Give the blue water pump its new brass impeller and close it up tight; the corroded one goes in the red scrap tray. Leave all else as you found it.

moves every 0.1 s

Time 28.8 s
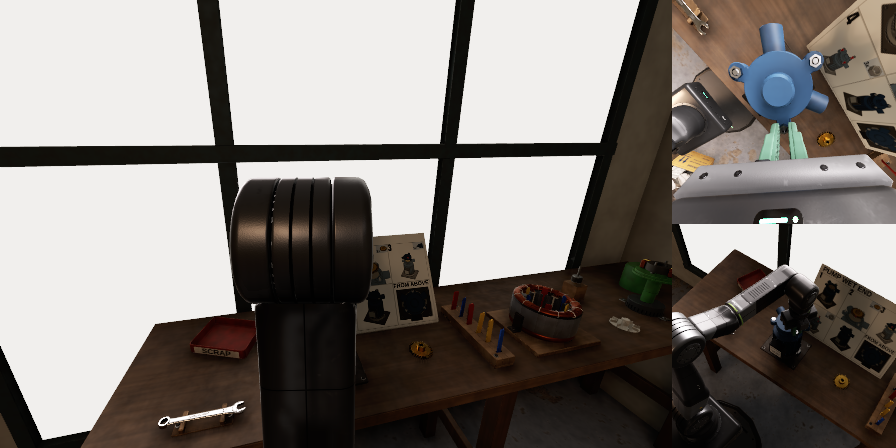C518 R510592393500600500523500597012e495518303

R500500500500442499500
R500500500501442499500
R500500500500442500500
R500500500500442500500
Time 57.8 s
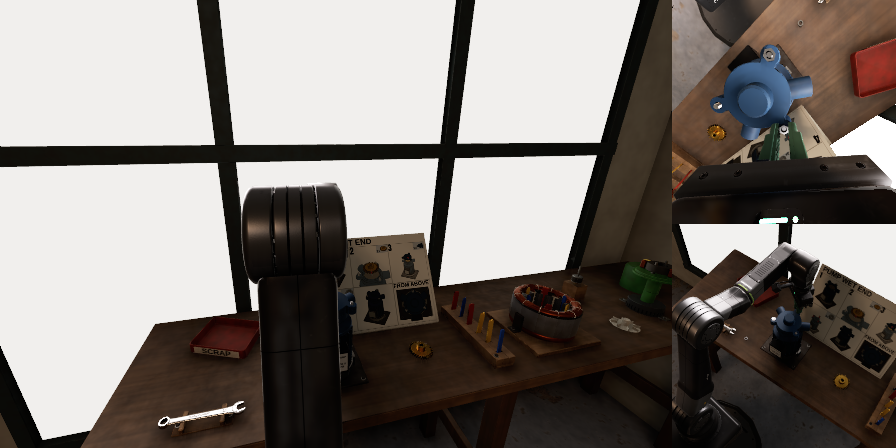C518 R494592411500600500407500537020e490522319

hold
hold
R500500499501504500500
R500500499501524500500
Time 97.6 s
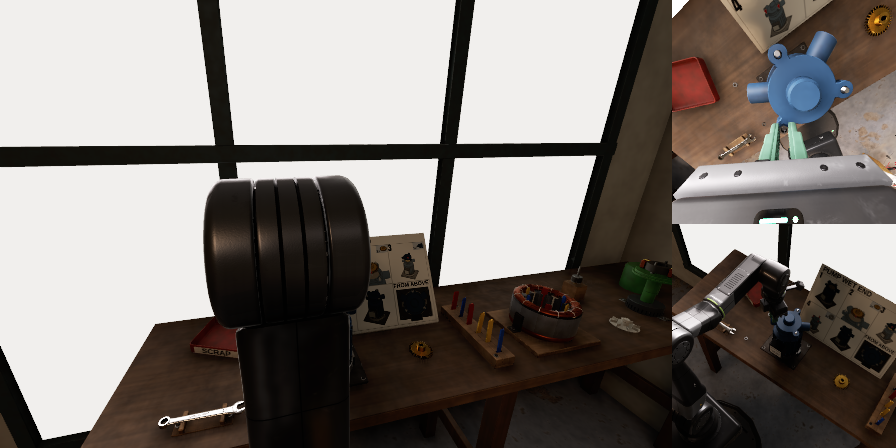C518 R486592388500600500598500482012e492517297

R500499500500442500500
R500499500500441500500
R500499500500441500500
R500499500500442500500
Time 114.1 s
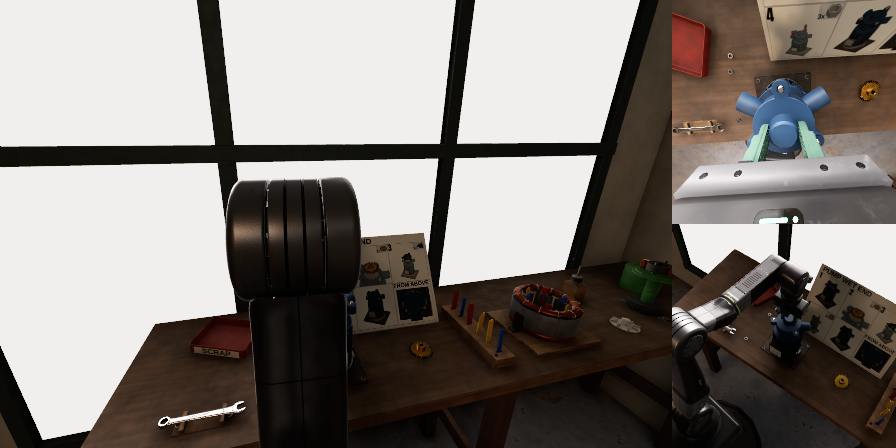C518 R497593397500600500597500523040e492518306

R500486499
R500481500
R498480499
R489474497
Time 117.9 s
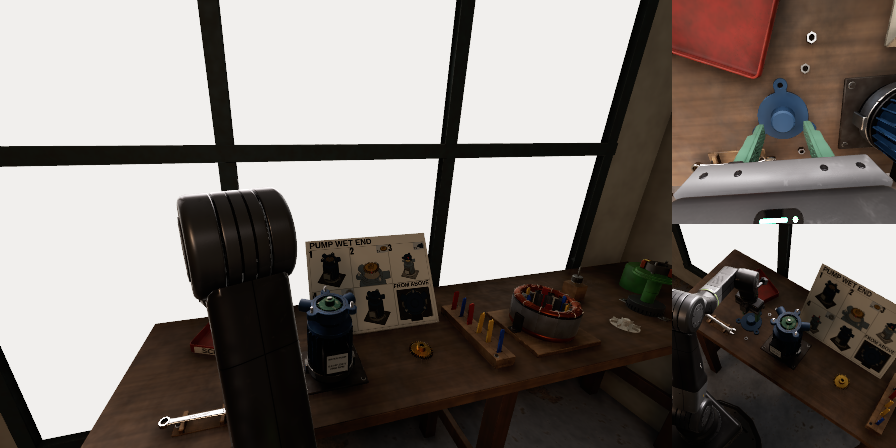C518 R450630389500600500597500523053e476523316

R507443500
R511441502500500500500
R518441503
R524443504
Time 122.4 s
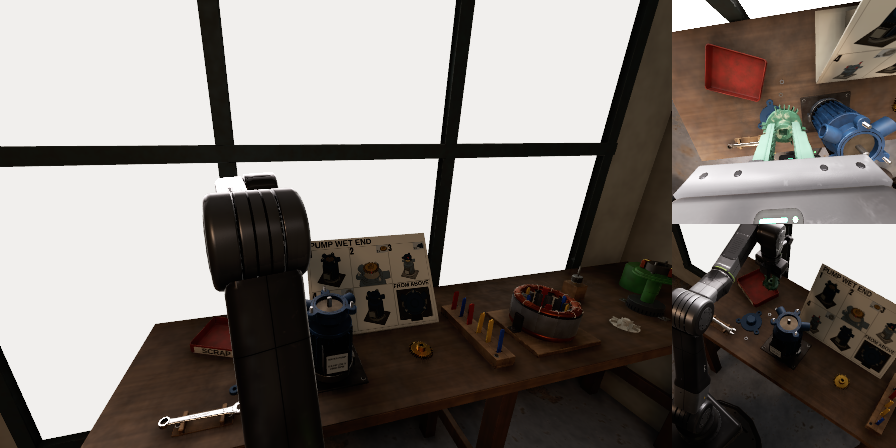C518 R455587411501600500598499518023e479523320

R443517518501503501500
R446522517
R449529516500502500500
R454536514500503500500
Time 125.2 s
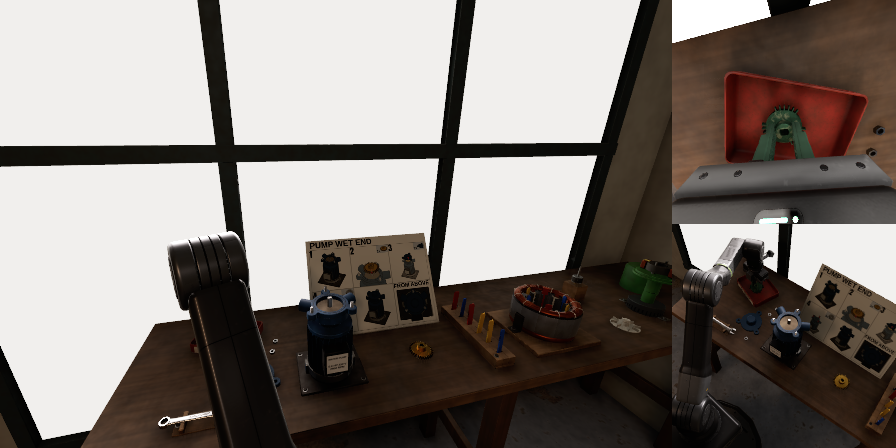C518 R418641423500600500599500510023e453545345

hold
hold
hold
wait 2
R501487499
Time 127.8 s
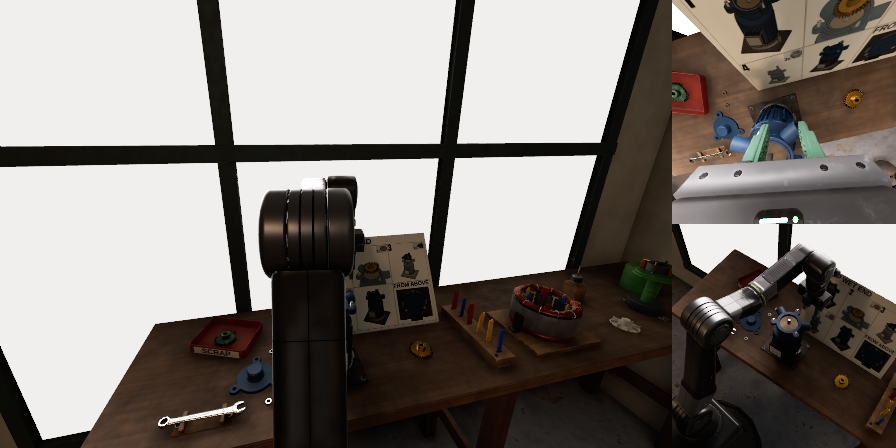C518 R507589416499600500600501505041e493524324

R559507495500501499500
R559512495
R557516494500501499500
R555520495
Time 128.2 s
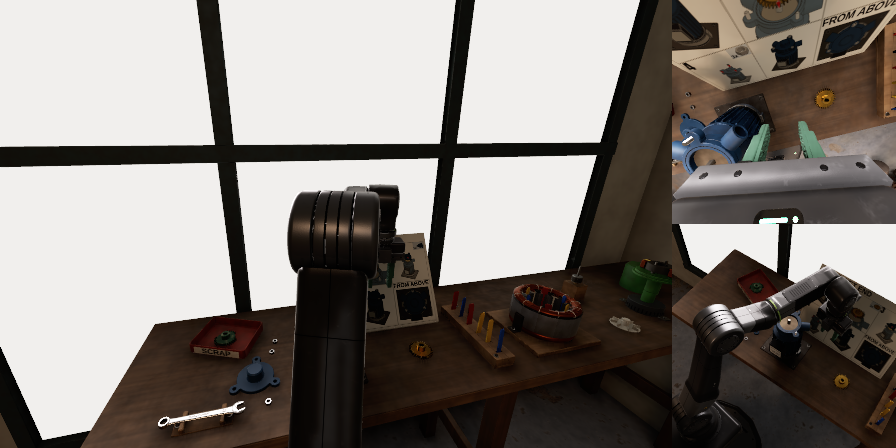C518 R533595414500600500600500503041e501525326

R553525495500501500500
R549532496
R544538496500501499500
R536545496
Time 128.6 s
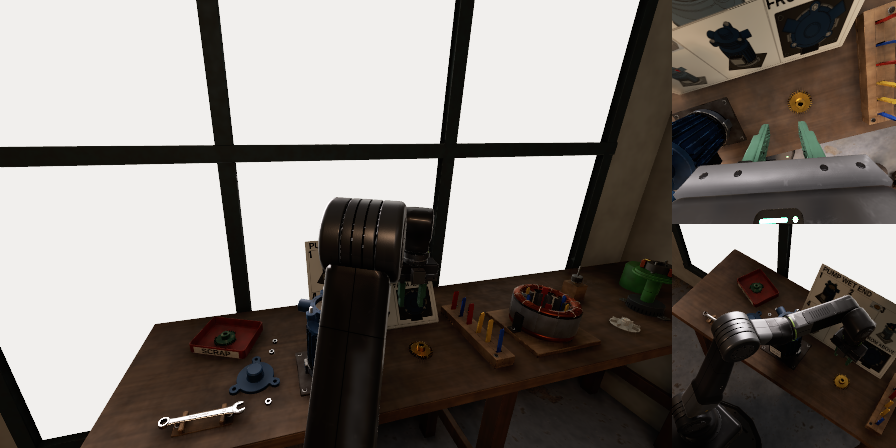C518 R551607413499600500600501502041e510528332

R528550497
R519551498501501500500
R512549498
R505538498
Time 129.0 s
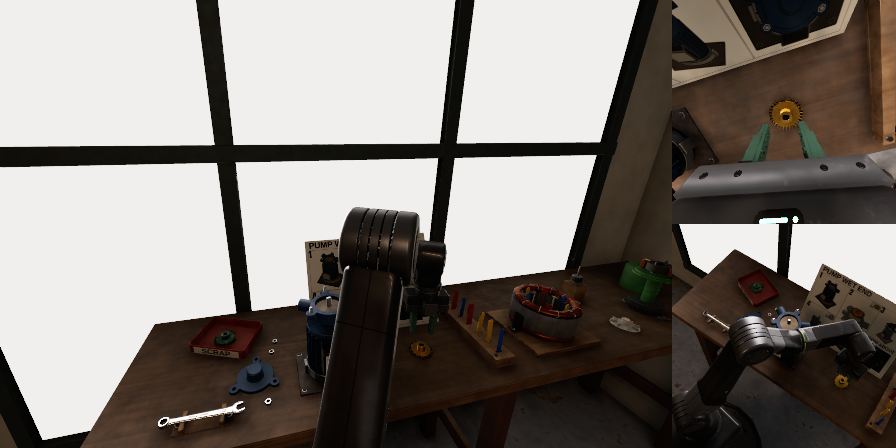C518 R561632412499600500600501501041e516534339

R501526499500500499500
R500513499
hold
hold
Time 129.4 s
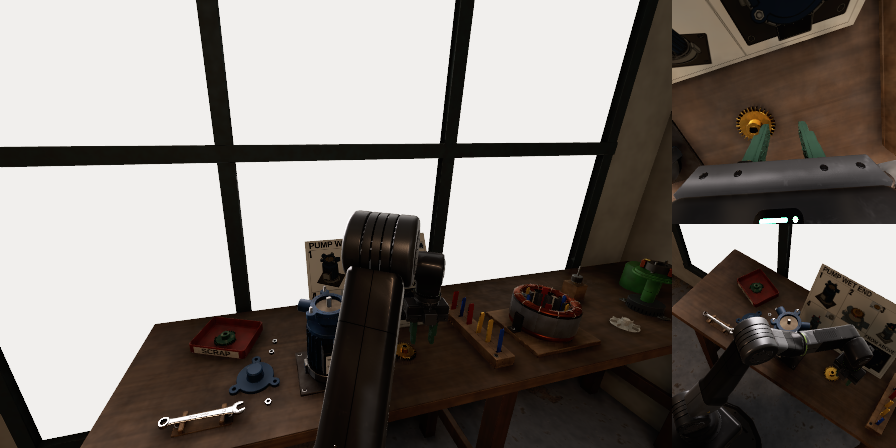C518 R561637412500600500600500501041e517536342

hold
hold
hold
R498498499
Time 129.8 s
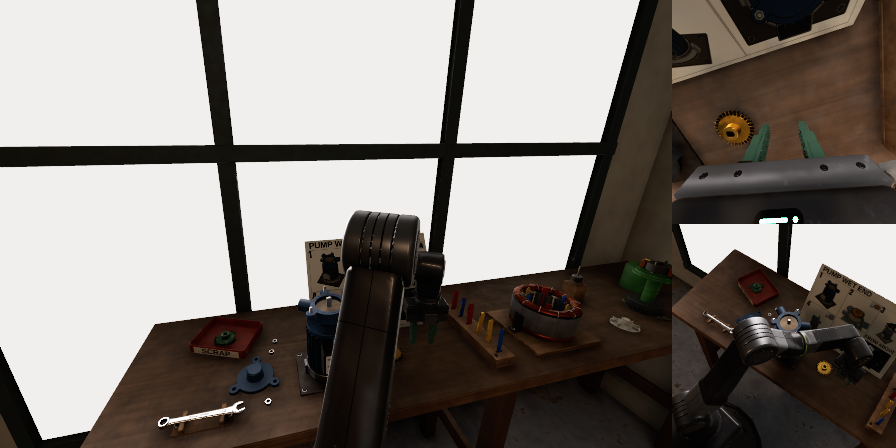C518 R561637412500600500600500501041e517536342

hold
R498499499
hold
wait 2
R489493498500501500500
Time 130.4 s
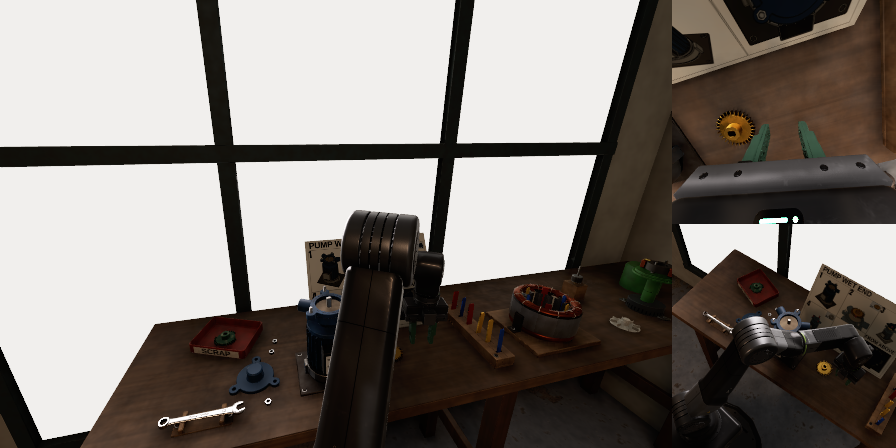C518 R561637412500600500600500501041e517535342

R477488497500503500500
R462490495500504500500
R453498495500505500500
R460506495500504500500
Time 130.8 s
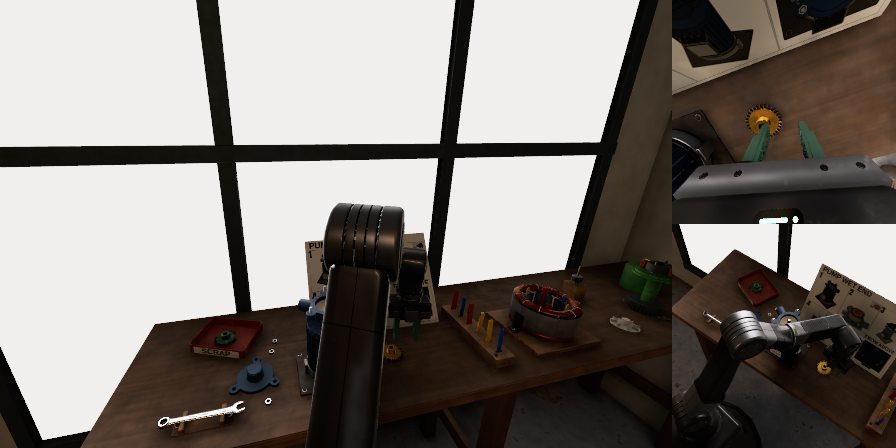C518 R546634410500600500600500496041e509531337

R475510497500503500500
R488508498
hold
hold
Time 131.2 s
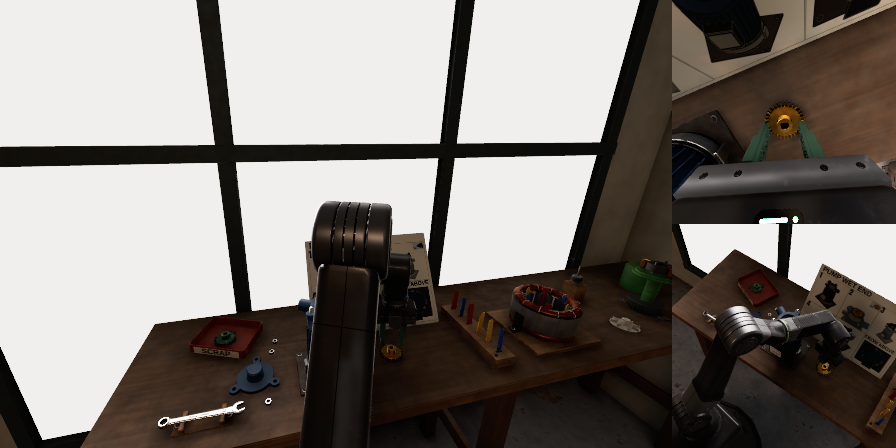C518 R540637410500600500600500493041e507531337

hold
hold
R500505499
R500510499
R500512499
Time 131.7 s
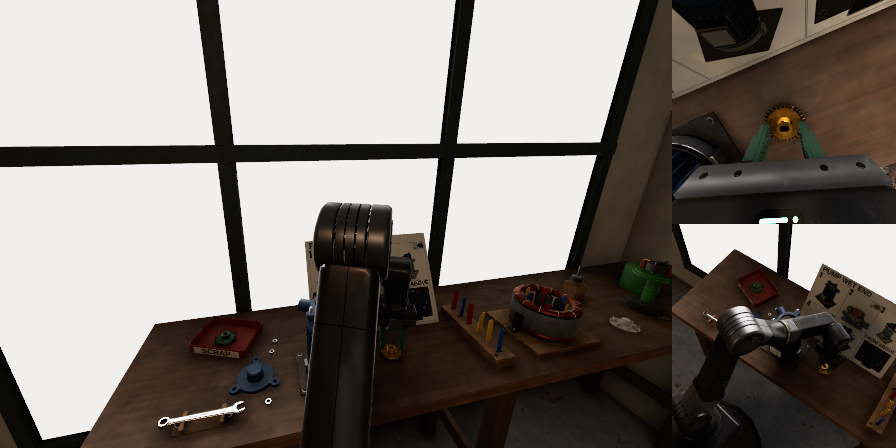C518 R540640410500600500600500493041e507531338

R500510499
R500506498
hold
hold
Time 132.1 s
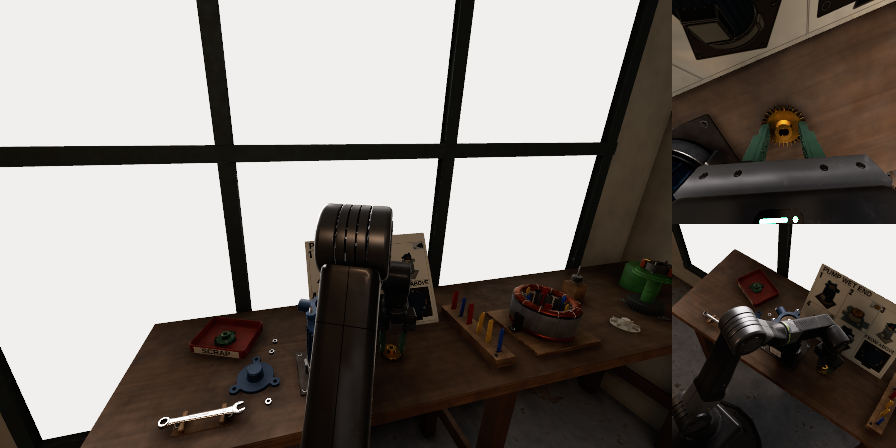C518 R540642409500600500600500493041e507532340

R499499500501500500460
hold
R499499499500500500500
hold
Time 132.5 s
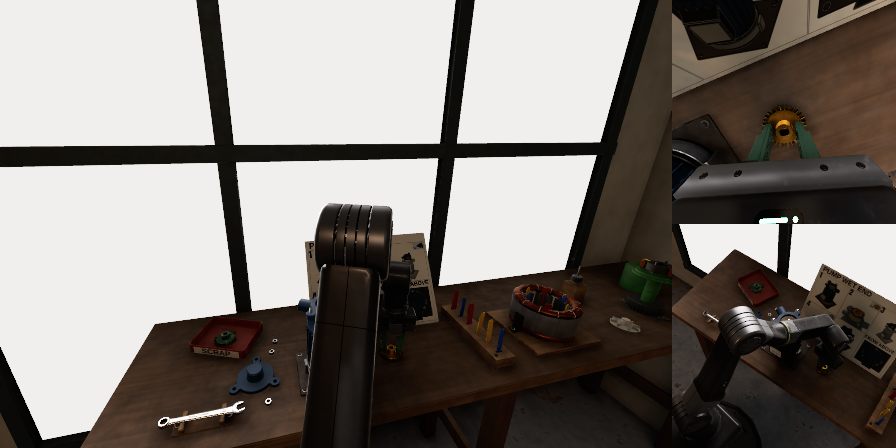C518 R540642409500600500600500493023e507532339

hold
hold
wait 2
R500488499
R500474499500499500500
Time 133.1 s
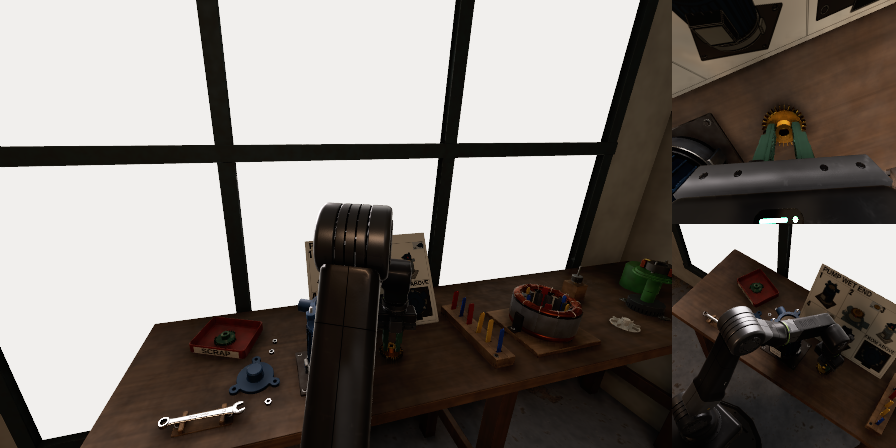C518 R540639409500600500600500493023e507532339

R499459499500497500500
R497449498500496500500
R494442498500496500500
R492440497500495500500
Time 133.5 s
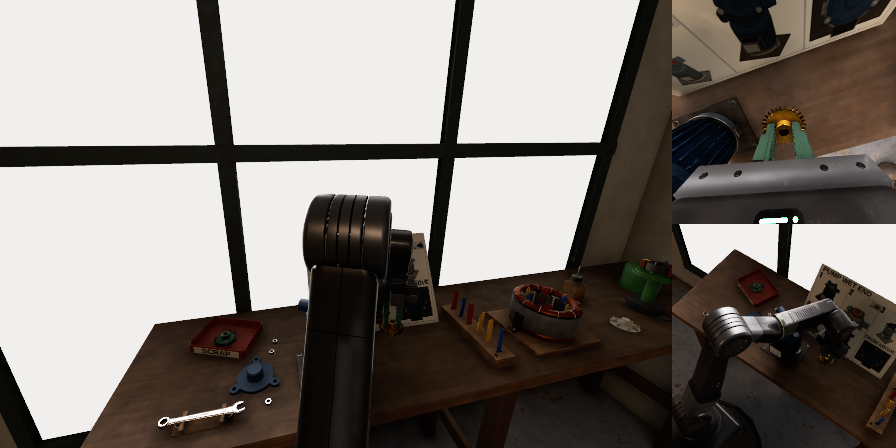C518 R538617409500600500600500499023e505527330

R488441496500494500500
R484442494500494500500
R478444493500494500500
R471447491500494500500
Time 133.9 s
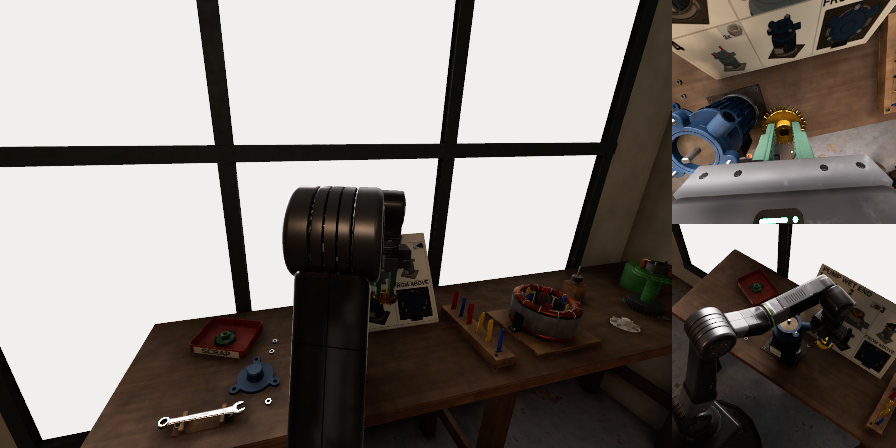C518 R532596407500600500600500507023e501522321

R463455488500494500500
R456463486500494500500
R449474485500494500500
R446486484500494500500
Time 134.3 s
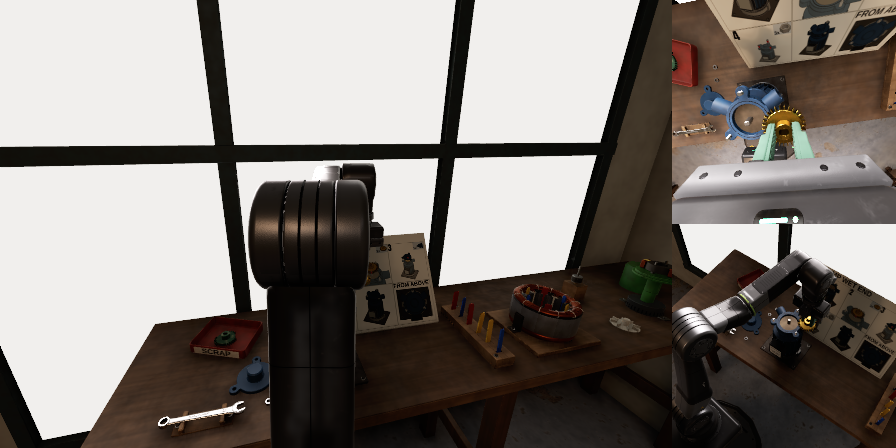C518 R511579401501600501599499517023e495519311

R451502485500495500500
R461515487500496501500
R477520493
R491518497500499501500
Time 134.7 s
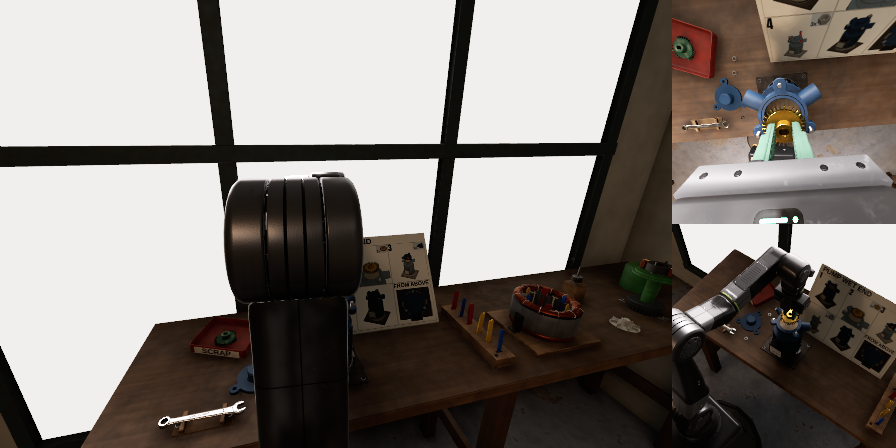C518 R497584397500600501598500522023e493518305

R498511499
hold
R500500499
hold
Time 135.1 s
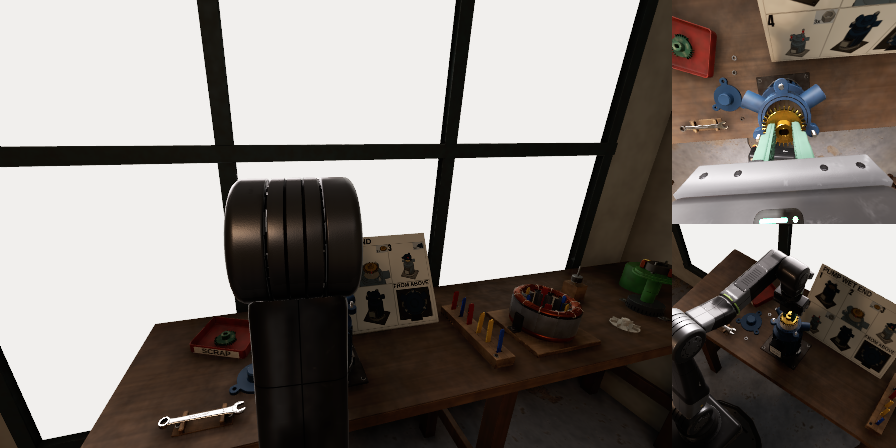C518 R497587397500600500597500522023e492518305

hold
hold
hold
R501499499
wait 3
R500500500
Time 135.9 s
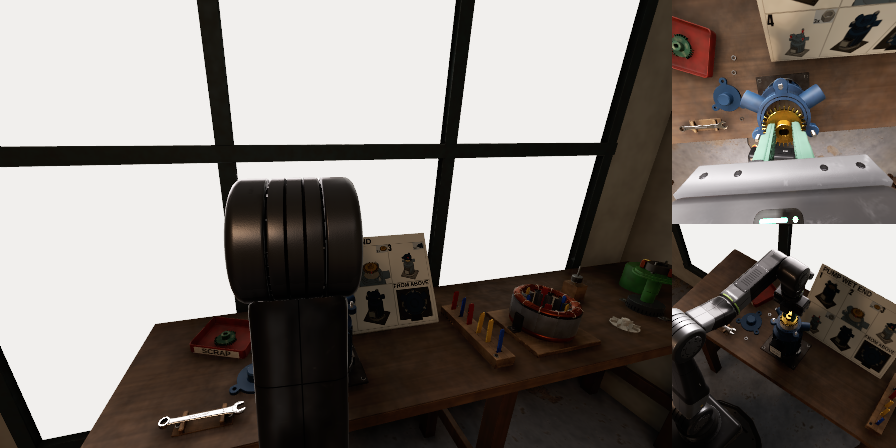C518 R497587397500600500597500522023e492518305

R500501500
R500504500
R500506499
R500507499
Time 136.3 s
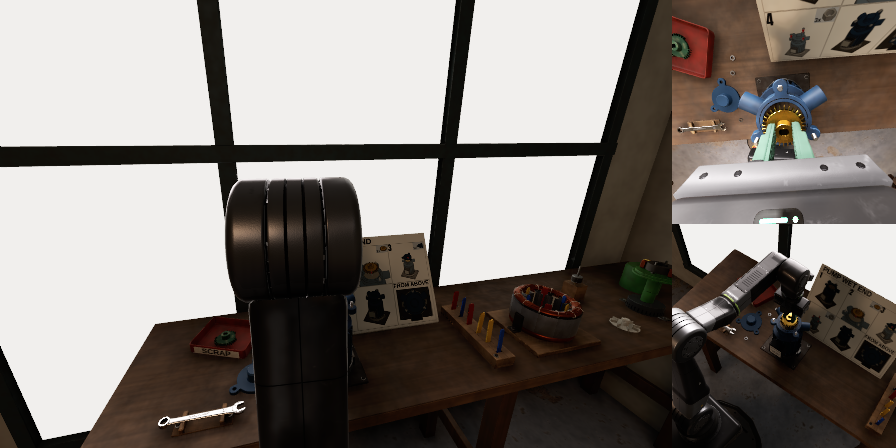C518 R497590397500600501597500522023e492518305

R500508499
R500508499
R500508499
R500508499
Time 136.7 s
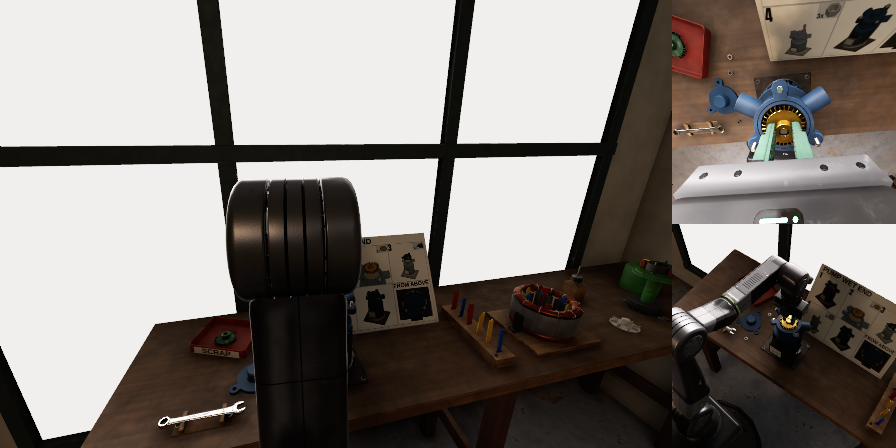C518 R497593397500600500597500522023e492518306

R500507499
R500504499
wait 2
R500502499500500499515
hold
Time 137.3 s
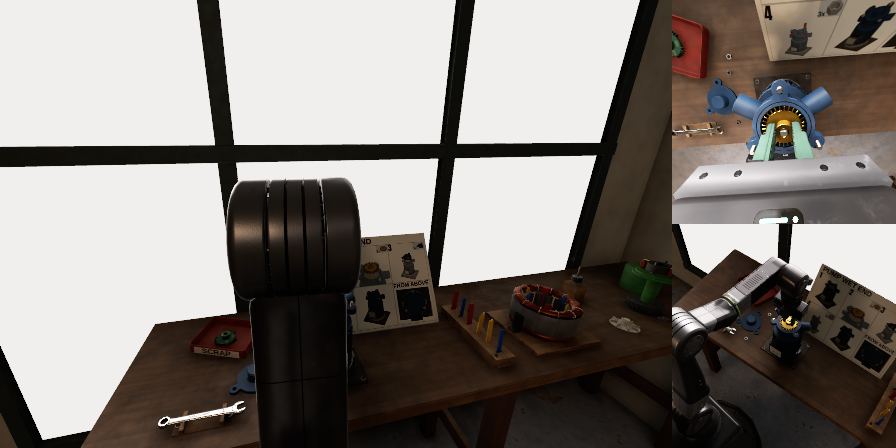C518 R497595397500600501597500522023e492518306

hold
hold
hold
hold
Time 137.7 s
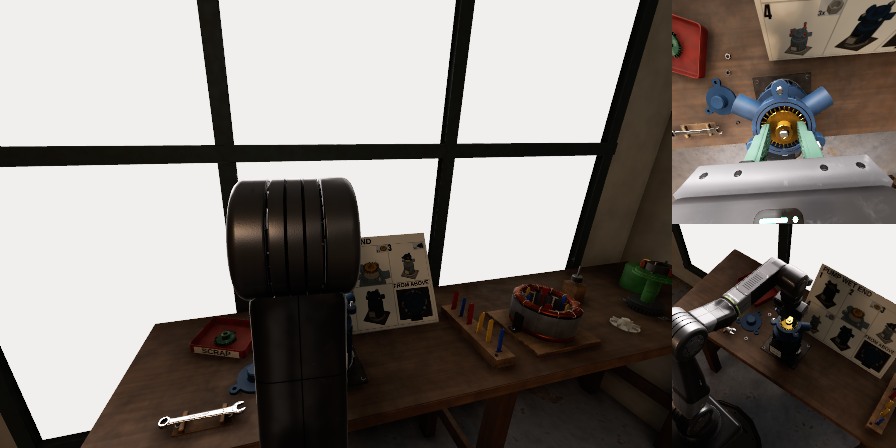C518 R497596397500600500597500522038e492518306

hold
hold
R500488499
R497477499500500500518
R481474496
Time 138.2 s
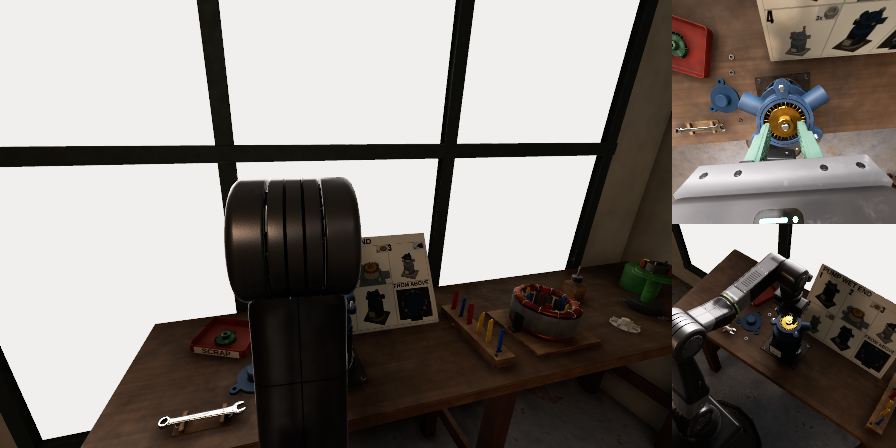C518 R495589397500600500598499522038e492518305

R464479493
R450491490
R443504490
R443518490
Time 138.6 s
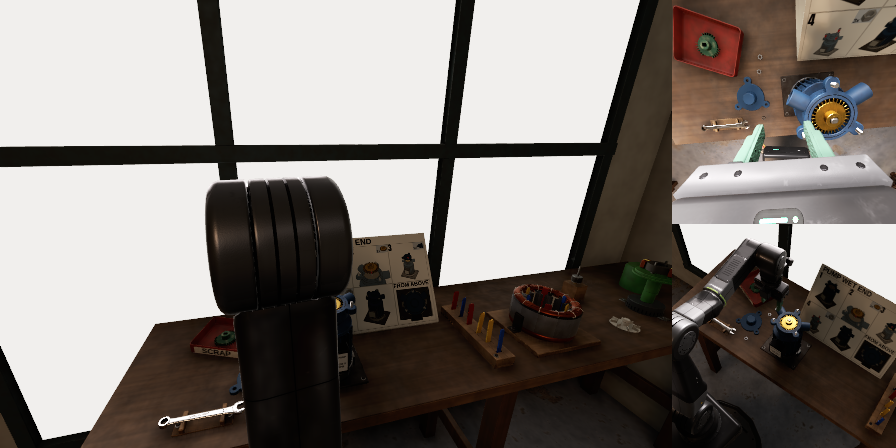C518 R477587394501600501597499522056e489518302

R447528490
R454539491
R462548493
R472555495
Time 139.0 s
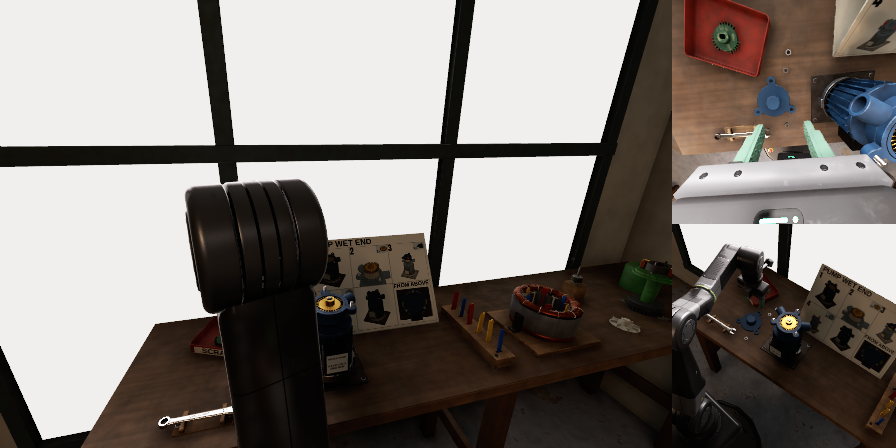C518 R455605390501600500597499522056e484519305

R481558496
R488558497
R493554498
R498543499
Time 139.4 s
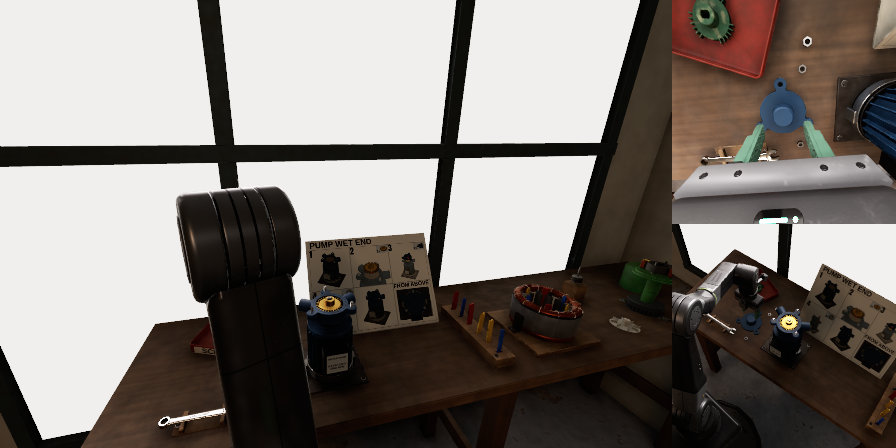C518 R450630389501600500597499522056e477522314

R500529499
R501514499
R500504499
hold
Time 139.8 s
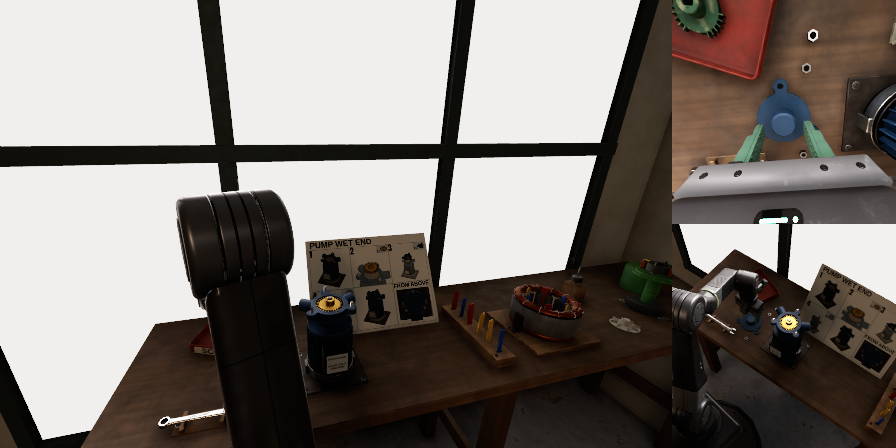C518 R450635389501600500597499522056e475523317

hold
R501506500
R501514500
R500517500
R500514499
